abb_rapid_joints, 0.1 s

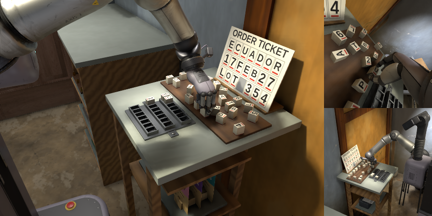R joints 117 8 28 84 105 71 -38, 539 -154 838, 0 0 -100, 10 -100 0, 12, tips 13 22 104, 13 56 105, 5 36 62, -9 34 55. Torso joints 730. Base. Camera 210 -701 1261, 28 78 -55, 93 -36 -2
MoveAbsJ [116.7,8.3,28.5,83.7,105.3,71.0,-38.4], vmax, fine, tool0;
g_MoveTo 11.6;
Set_thumb [12.6,21.9,104.2];
Set_index [13.1,56.0,105.3];
Set_middle [5.2,36.4,61.7];
Set_ring [-8.7,33.8,54.8];
Set_torso [729.8];
Set_base [0.0,0.0,0.0];

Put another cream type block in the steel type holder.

MoveAbsJ [120.5,9.1,29.2,86.4,105.4,72.2,-39.9], vmax, fine, tool0;
g_MoveTo 0.0;
Set_thumb [12.6,28.0,103.2];
Set_index [13.1,50.0,104.4];
Set_middle [5.2,36.4,58.6];
Set_ring [-7.9,33.5,52.3];
Set_base [-0.1,0.1,0.0];
